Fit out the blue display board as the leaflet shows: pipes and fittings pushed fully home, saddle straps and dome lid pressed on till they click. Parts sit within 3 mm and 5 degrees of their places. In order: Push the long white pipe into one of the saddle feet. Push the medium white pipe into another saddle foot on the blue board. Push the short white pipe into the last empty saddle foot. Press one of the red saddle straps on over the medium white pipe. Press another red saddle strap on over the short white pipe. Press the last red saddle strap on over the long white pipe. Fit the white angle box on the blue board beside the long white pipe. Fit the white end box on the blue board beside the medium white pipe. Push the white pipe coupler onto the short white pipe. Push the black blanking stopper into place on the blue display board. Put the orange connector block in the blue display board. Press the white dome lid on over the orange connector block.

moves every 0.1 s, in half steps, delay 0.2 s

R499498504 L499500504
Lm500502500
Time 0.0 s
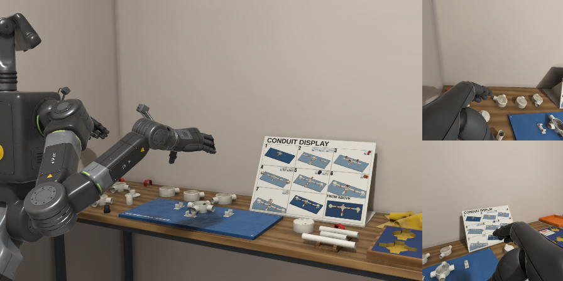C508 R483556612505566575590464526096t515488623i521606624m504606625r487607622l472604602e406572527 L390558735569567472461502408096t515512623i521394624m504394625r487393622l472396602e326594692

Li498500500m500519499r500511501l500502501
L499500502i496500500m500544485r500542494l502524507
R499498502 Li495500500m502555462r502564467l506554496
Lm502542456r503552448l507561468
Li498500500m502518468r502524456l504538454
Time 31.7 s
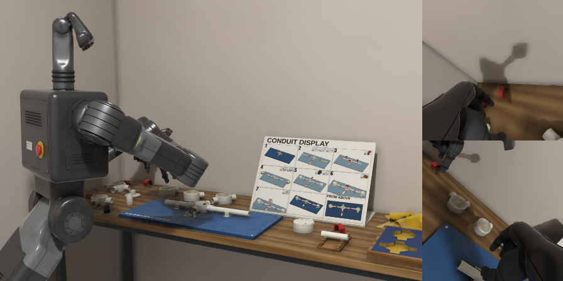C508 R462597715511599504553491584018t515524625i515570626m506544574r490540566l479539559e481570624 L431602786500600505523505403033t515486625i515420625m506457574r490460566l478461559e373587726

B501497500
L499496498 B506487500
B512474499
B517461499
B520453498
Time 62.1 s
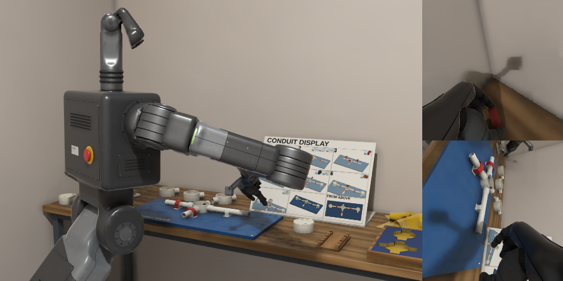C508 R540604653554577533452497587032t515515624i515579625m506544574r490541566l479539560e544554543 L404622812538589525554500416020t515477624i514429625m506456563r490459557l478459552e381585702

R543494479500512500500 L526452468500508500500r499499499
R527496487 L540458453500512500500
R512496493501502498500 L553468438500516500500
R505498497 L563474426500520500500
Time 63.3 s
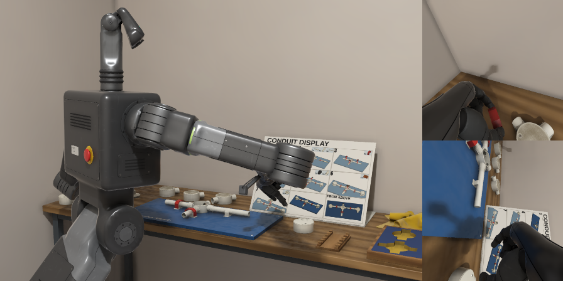C508 R553602647558577526462497593032t515515624i515579625m506544574r490541566l479539560e543552536 L438607772544589511523501403021t515477624i514429625m506455563r490458556l478459551e375595687

L571498418500520500500
L572498416500522500500
L572498416499522498500t500480495e515512490
L572498416498522499500e519510491
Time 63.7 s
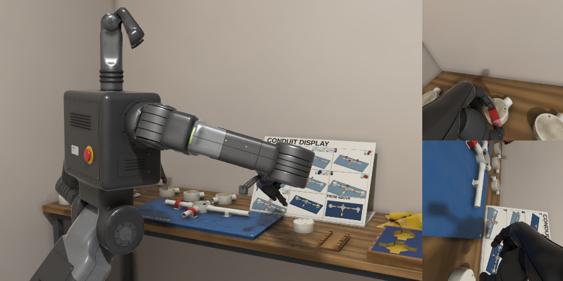C508 R553602647558577526462497593032t515515624i515579625m506544574r490541566l479539560e543551536 L454607754545589504508501400021t515477624i514429625m506455563r490458556l478459551e378598683

L574498417500522500500e526512491
L573498419500522500500
L571500418498520499500
L572498416498520499500
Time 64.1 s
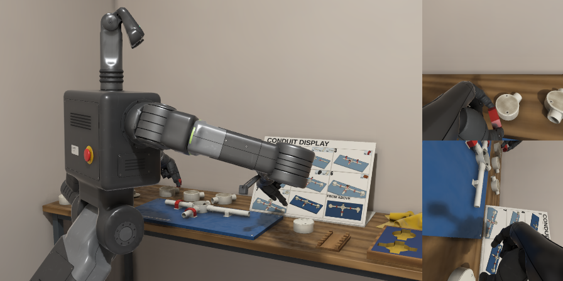C508 R553602647558577526462497593032t515515624i515579625m506544574r490541566l479539560e543551536 L470607735545589497492501400021t514477624i514429625m506455563r490458556l478459551e383601680

L572498416500522500500
L572498416501522498500
L571498418501520498500
L571498418500520500500e550506491
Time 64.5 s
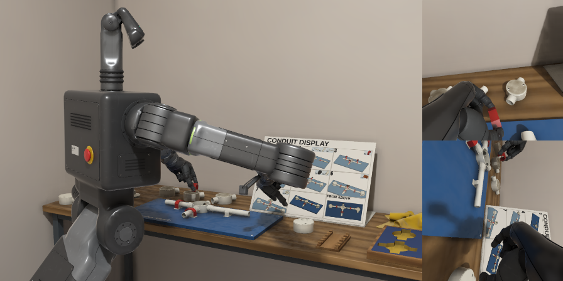C508 R554602647558577526462497593032t515515624i515579625m506544574r490541566l479539560e543551536 L488607715544589489474500403021t514477624i514429625m506455563r490458556l478459551e394605677

L571502418500522500500
L569504420498522499500t503480495
L565508425498520499500
L559512432500518500500
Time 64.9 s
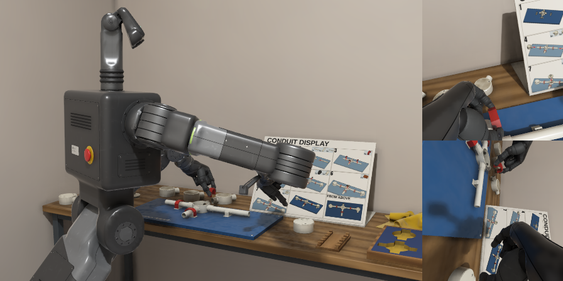C508 R554602647558577526462497593032t515515624i515579625m506544574r490541566l479539560e543551536 L501608699542589483461501408021t514477624i514429625m506455563r490458556l478459551e403606675

L545516446501514498500e527502487
L529518463499508498500e512498503
L516514482498504499500
L504510495500502500500
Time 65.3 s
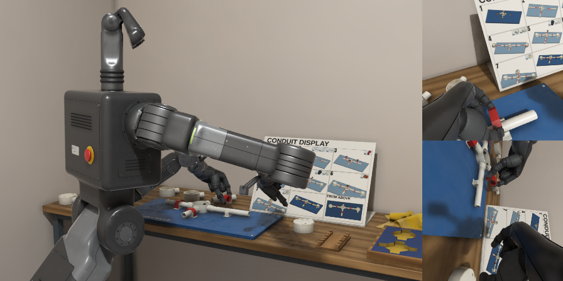C508 R554603647558577526462497593032t515515624i515579625m506544574r490541566l479539560e543551536 L513611685539589478450500413021t515477624i514429625m506455563r490458556l478459551e412607671

hold
hold
hold
hold
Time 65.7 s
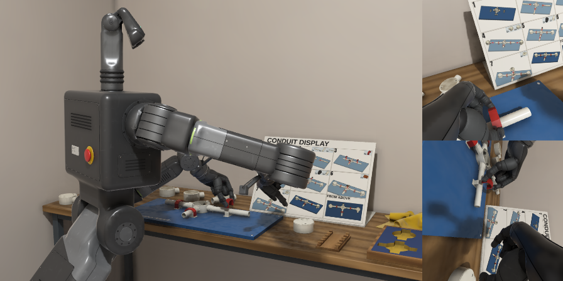C508 R554603647558577526462497593032t515515624i515579625m506544574r490541566l479539560e543552536 L514613683539589477449500414021t515477624i514429625m506455563r490458556l478459551e412607671

L498498501
R496498501 L497500503
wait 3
L496502499
L496506499
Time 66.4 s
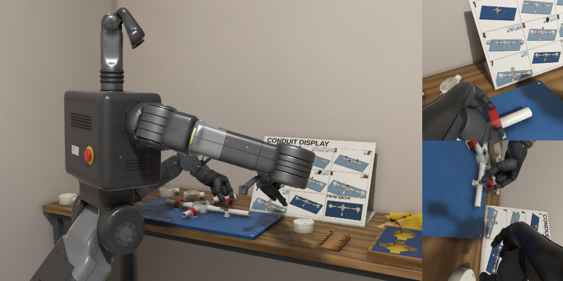C508 R553602647558577526462497593032t515515624i515579625m506544574r490541566l479539560e543552536 L514613684539589477449500414021t515477624i514429625m506455563r490458556l478459551e412607671

L498510499498500499500
L499512498
L499514498
L498514499499502498500
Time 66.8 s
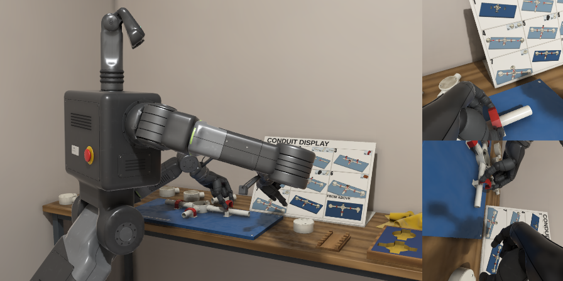C508 R553603647558577526462497593032t515515624i515579625m506544574r490541566l479539560e543552536 L514615683539589476449500414021t515477624i514429625m506455563r490458556l478459551e411607671

L498512499
L498512501500500500500
L498514499
L498514499
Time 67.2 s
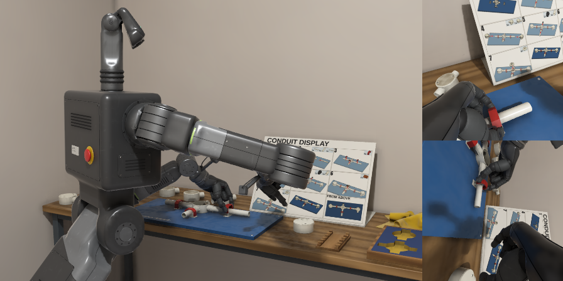C508 R553603647558577526462497593032t515515624i515579625m506544574r490541566l479539560e543552536 L514618683540588476449500414021t515477624i514429625m506455563r490458556l478459551e409607670

L498512499
L498510501
hold
L498508501t500480495
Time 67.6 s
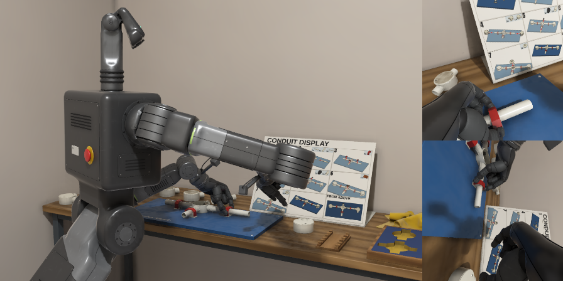C508 R553602647558577526462497593032t515515624i515579625m506544574r490541566l479539560e543552536 L514621683540588476449500414021t515477624i515429625m506455563r490458556l478459551e408608669

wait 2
L498504501t500490498i502510498
L498500501t501500500i500501500
L500500500t500501500i500499500
R499498502 L500498500t500501500i500499500
Lt500501500i500498500
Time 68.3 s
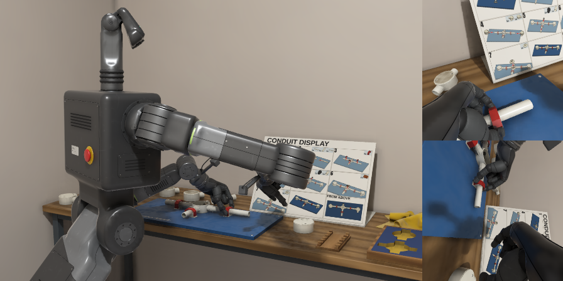C508 R553603647558577526462497593032t515515624i515579625m506544574r490541566l479539560e543552536 L514621683540588476449500414022t516478624i515428625m506455563r490458556l478459551e408608669

L498496499t500502500i500497500
L498490499t500507500i500494500m500501504r500500503l500501502
L498482501t499506500m500501506r500501504l501502505
L499470502t499504500i500497500m500500506r501503504l500501504
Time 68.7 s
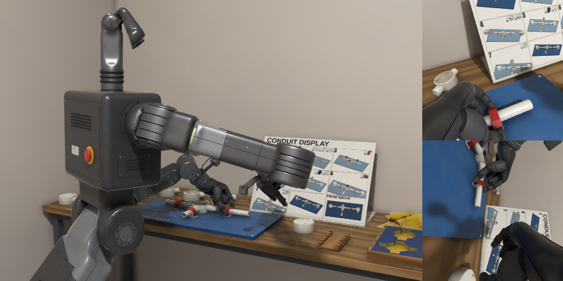C508 R553603647558577526462497593032t515515624i515579625m506544574r490541566l479539560e543552536 L514620683540589476449500414027t516482625i515424625m506455563r490458557l478459552e408608669

L500456500m500500506r500501505
L498442499t500499500m500500506l500500502
L498432499r500500504e529488521
L500432500r500500502
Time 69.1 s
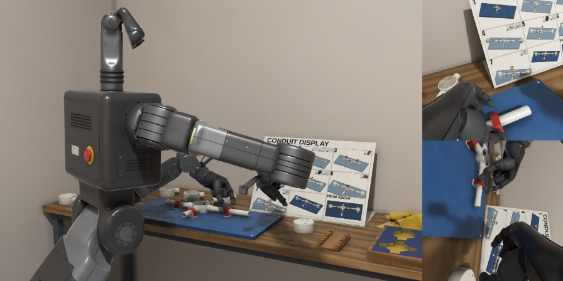C508 R553603647558577526462497593032t515515624i515579625m506544574r490541566l479539560e543552536 L514611683540588476449500414032t515486625i515421625m506456572r490459563l478460556e412607671

L499440502r500500502l501500502
L498456499r500500502e524488519
L498472499e512488522
L498486501l500501501e504492514
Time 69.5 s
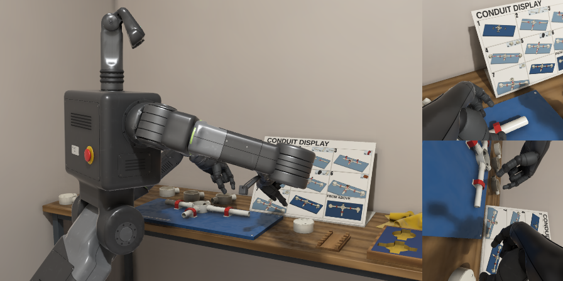C508 R553603647558577526462497593032t515515624i515579625m506544574r490541566l479539560e543552536 L514599683540588476449500414031t515485625i515421625m506456574r490460565l479460558e419604675

hold
hold
B500499501
B501494508
B504484523
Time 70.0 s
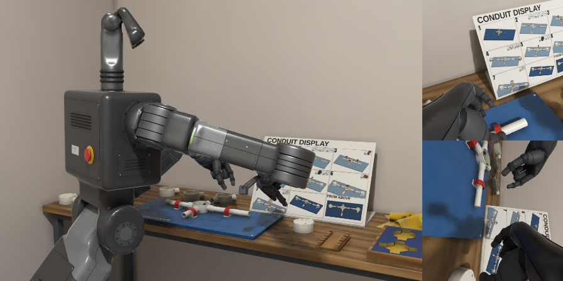C508 R553603647558577526462497593032t515515624i515579625m506544574r490541566l479539560e543552536 L514597683540589476449499414031t515485625i515421625m506456574r490460566l478461559e419603677

B507472539
B510462551
B512455560
L502498499 B513451567
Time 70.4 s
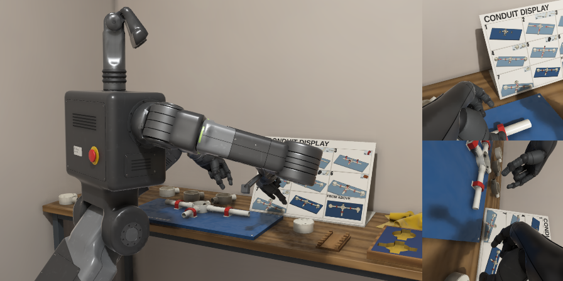C508 R554602651557577530456498590032t515515624i515579625m506544574r490541566l479539560e552552540 L512597685542588478455499411031t515485625i515421625m506456574r490460566l478461559e419603672

B513450569
B513453565
B512458559
B509467547
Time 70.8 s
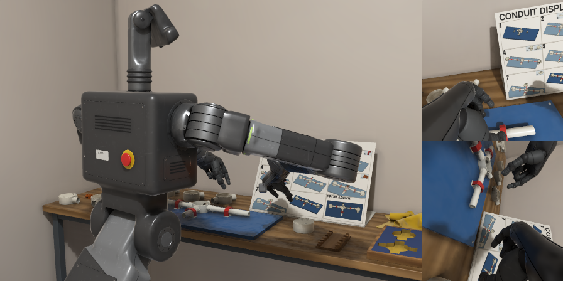C508 R559603662548577542437497578032t515515624i515579625m506544574r490541566l479539560e584552555 L511597685545589488475500403031t515485625i515421625m506456574r490460566l478461559e423603651

B506476533
B503486519
hold
hold
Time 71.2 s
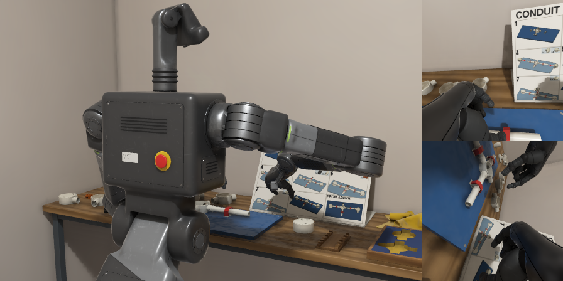C508 R561603670542577547428497569032t515515624i515579625m506544574r490541566l479539560e596552566 L510597687546589494488499401031t515485625i515421625m506456574r490460566l478461559e425603642

hold
hold
hold
hold
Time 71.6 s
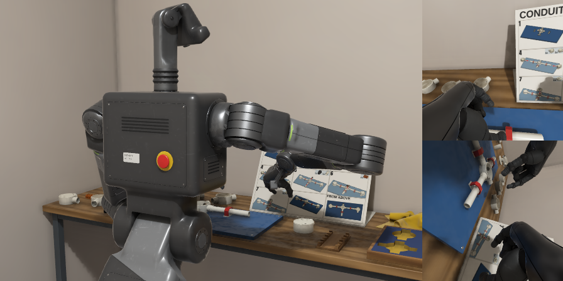C508 R560602670542577548428497569032t515515624i515579625m506544574r490541566l479539560e596552565 L509597687546588494489499401031t515485625i515421625m506456574r490460566l478461559e425603642

hold
hold
R501492496501502502500 L489498503499500502500t500503500i500497500
R507484490503506505500 L477500508501498504500t500509500i500492500
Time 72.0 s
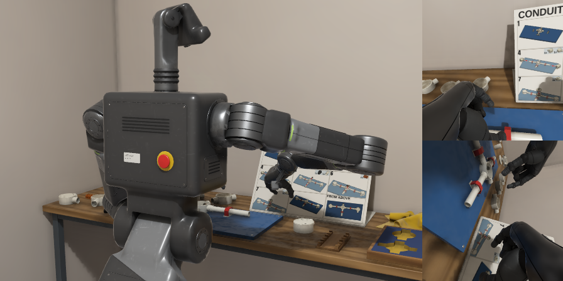C508 R561603670542577548428497569032t515515624i515579625m506544574r490541566l479539560e596552565 L510597687546589494489499401031t515485625i515421625m506456574r490460566l478461559e426603642

R513474483505512510500 L458502515500496508500t500514500i500487500
R519464476506516514500 L440504522499494512500t500512500i500489500
R528454468507518519500 L423504530499494516500
R535444464510522522500 L411504535501492519500
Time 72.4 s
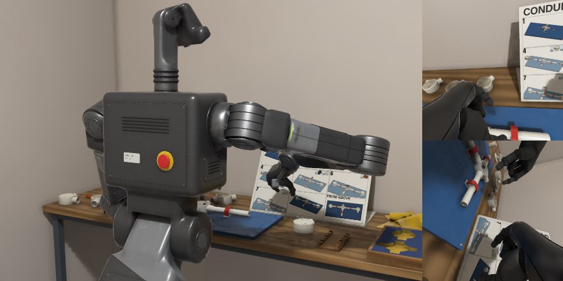C508 R562600668541578547431492572032t515515624i515579625m506544574r490541566l479539560e597551561 L505598689543590495490499400043t515493625i515413626m506456574r490460566l478461559e423603643

R545438465512522524500 L406504538500492521500
R551440469510520522500 L407506536498492520500
R551444475509516519500 L406506538500490521500e441478516
R547452480510512517500 L405506540500490523500
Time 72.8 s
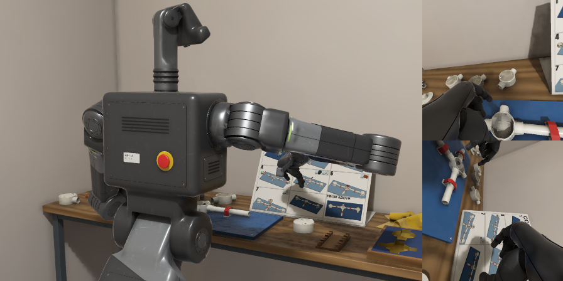C508 R570588661536581547446477581032t515515624i515579625m506544574r490541566l479539560e599548548 L486599696531595497496498400053t515500625i515407625m506456574r490460566l478461559e413600646

R535466487507508512500 L404506539500492523500
R523478492504506509500 L404506539498492520500
R509488496 L405506540498492520500
L408506538500492521500
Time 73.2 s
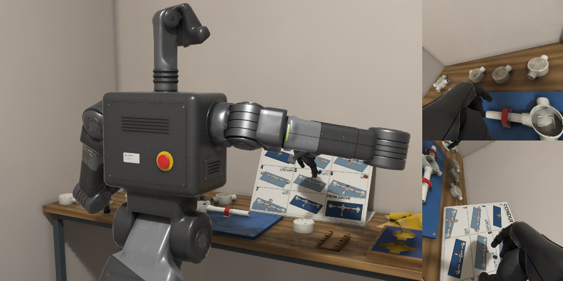C508 R580578656529582549458464584032t515515624i515579625m506544574r490541566l479539560e599542537 L462601706513599498504498400053t515500625i515407625m506456574r490460566l478461559e397594649

L405506540500490521500
L406506538500490521500
L406506538500492523500
L406506538500492521500
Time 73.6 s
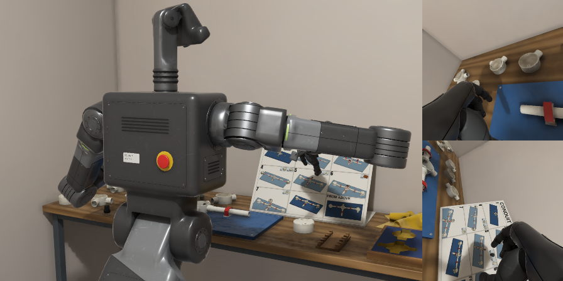C508 R581577656529582549459464584032t515515624i515579625m506544574r490541566l479539560e599542537 L441603715498600498511498401053t515500625i515407625m506456574r490460566l478461559e386589649

L405506540500490521500e456466500
L408506538500490521500
L405506540500492521500
L406506538500492521500
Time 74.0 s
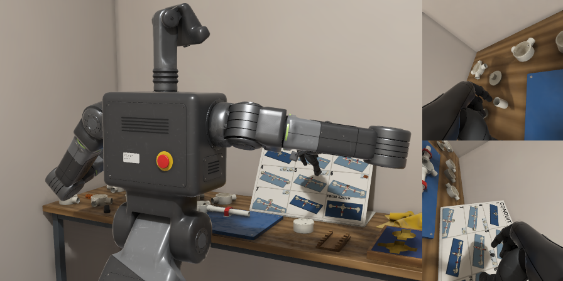C508 R581577656529582549459464584032t515515624i515579625m506544574r490541566l479539560e599542537 L419604723482598497518500402053t515500625i515407625m506456574r490460566l478461559e377582649

L406506538500492521500
L408508538500492521500
L407508540500490523500
L407508540500490523500
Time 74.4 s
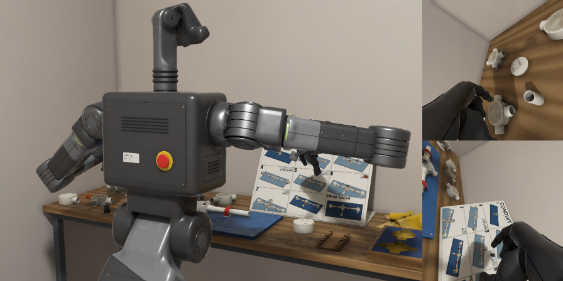C508 R581577656529582549459464584032t515515624i515579625m506544574r490541566l479539560e599542537 L398606732468594495524503403053t515500625i515407625m506456574r490460566l478461559e372576649

L408510538502492521500
L411512535503492520500
L422514532501494519500
L438512528500496515500
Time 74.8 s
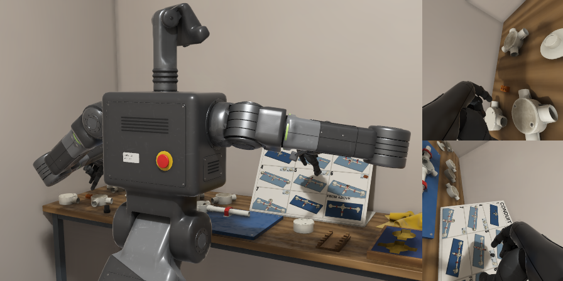C508 R581577656529582549459464584032t515515624i515579625m506544574r490541566l479539560e599542537 L377609741453588492530507405053t515500625i515407625m506456574r490460566l478461559e370573651

L455508518501496511500
L474502509502498507500e500494508
L489500503501498504500e499494504
hold
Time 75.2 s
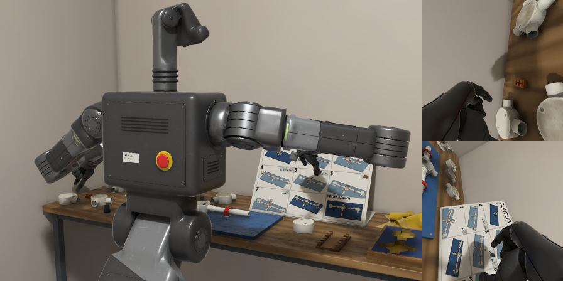C508 R581577656529582549459464584032t515515624i515579625m506544574r490541566l479539560e599542537 L364611746446583490532509406053t515500625i515407625m506456574r490460566l478461559e371572653

L502498501
hold
hold
L502498499
R502500499 L504498499
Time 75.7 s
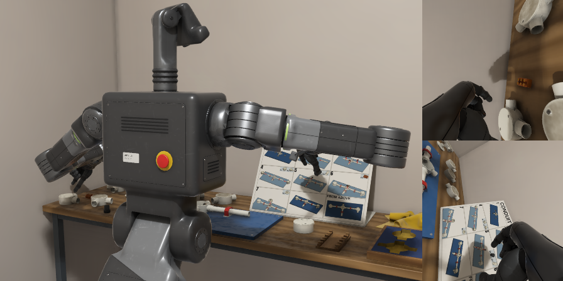C508 R581577656529582549459464584032t515515624i515579625m506544574r490541566l479539560e599542537 L363611746444582489533510406053t515500625i515407625m506456574r490460566l478461559e371571654

L505498497
hold
hold
hold
L494508498
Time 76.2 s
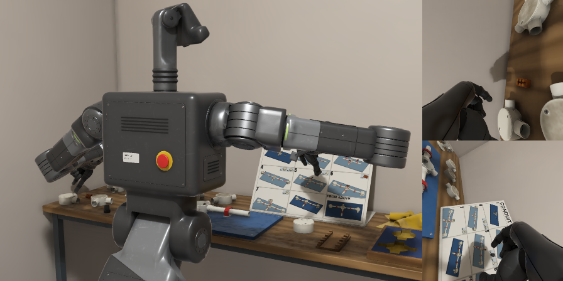C508 R581577656529582549459464584032t515515624i515579625m506544574r490541566l479539560e599542537 L363611746444582490533510406053t515500625i515407625m506456574r490460566l478461559e371571654

L488518499
L480528496500502500500
L475534493
L477532493
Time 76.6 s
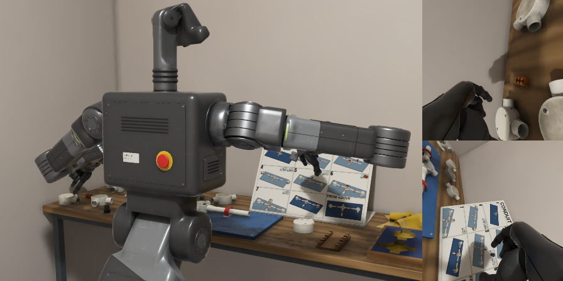C508 R581577656529582549459464584032t515515624i515579625m506544574r490541566l479539560e599542537 L361615746444583490532510406053t515500625i515407625m506456574r490460566l478461559e371572653

L482526497
L486518498
L490512497
hold
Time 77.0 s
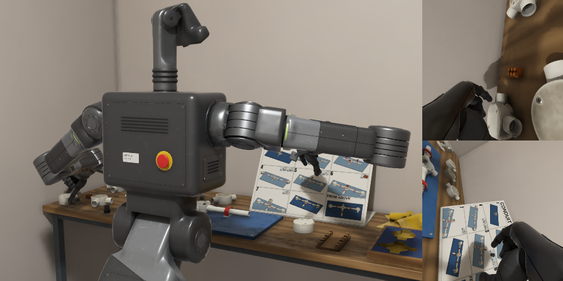C508 R581577656529582549459464584032t515515624i515579625m506544574r490541566l479539560e599542537 L356622745444583490532510406053t515500625i515407625m506456574r490460566l478461559e370573651

L501500498
Lt500498500i500502500
Lt500493500i500508500
Lt500489500i500512500
Lt500493500i500504500
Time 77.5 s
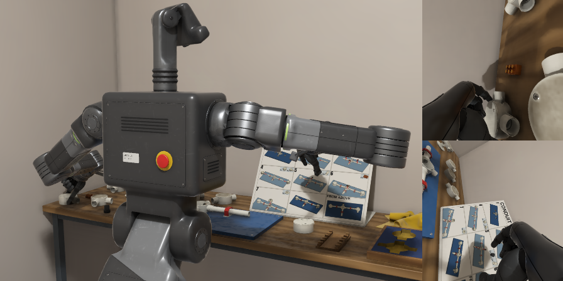C508 R581577656529582549459464584032t515515624i515579625m506544574r490541566l479539560e599542537 L356623745444583490532510406050t515498625i515410625m506456574r490460566l478461559e370573651

Lt500495500i500504500r500500499
Lt501490500i501510500m500500497r500500497l501499498
Lt501484499i502518499
Lm500500497r500500497l501499497
Lt500482498i501518498m500500497r500500497
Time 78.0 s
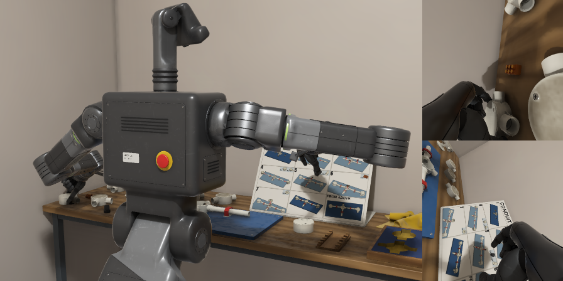C508 R581577656529582549459464584032t515515624i515579625m506544574r490541566l479539560e599542537 L356623745444583490532510406041t515492625i515415626m506456573r490460565l478461559e370573651

Lt501482498m500500497r500500497l500500498
Lm500500497r500500497l500500498
Lm500500497r500500497l500500498
hold
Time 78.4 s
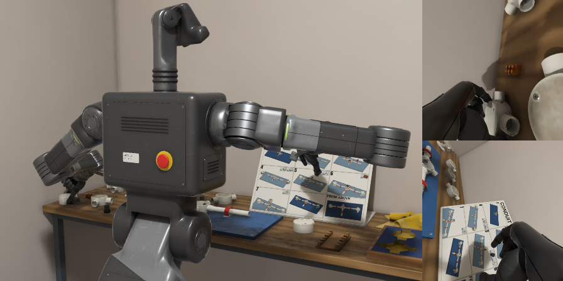C508 R581577656529582549459464584032t515515624i515579625m506544574r490541566l479539560e599542537 L356623745444583490532510406040t515491624i515417626m506456569r490460562l479460556e370573651

L500494500m500500497r500499497l500499498
L500490500
L501480498t500483499m500500497l500499498
L502472499
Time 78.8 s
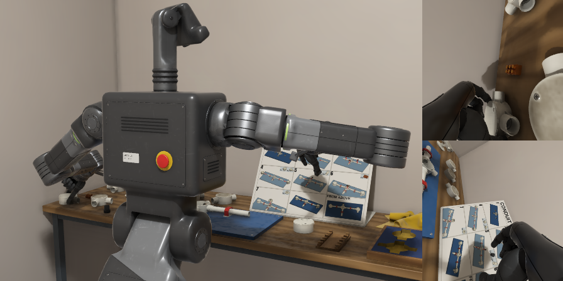C508 R581577656529582549459464584032t515515624i515579625m506544574r490541566l479539560e599542537 L356622745444583490532510406040t515491624i515417626m506456565r490459558l478459553e370573651

L505462497500502500500m500499498r500499499l500499499
L512458495500506500500
L520460489500514500500
L530468484500520500500r499499499
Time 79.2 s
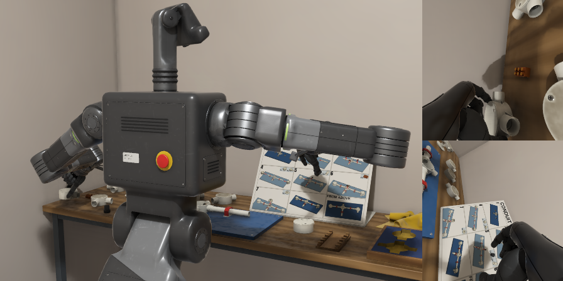C508 R581577656529582549459464584032t515515624i515579625m506544574r490541566l479539560e599542537 L357615745444582491530510405040t515491625i515417626m506455562r490458557l478458551e367570650

L540476478500528500500
L548486476500534500500e463470471
L553488476500536500500
L555490474498536499500
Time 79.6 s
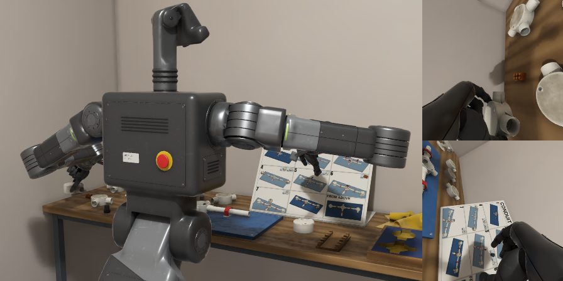C508 R581577656529582549459464584032t515515624i515579625m506544574r490541566l479539560e599542537 L365610741443582503510511401041t515491625i515417626m506455562r490458556l478458551e360565645

L556490472498536499500
L558490471500536500500
L565494469500536500500
L572496466500538500500
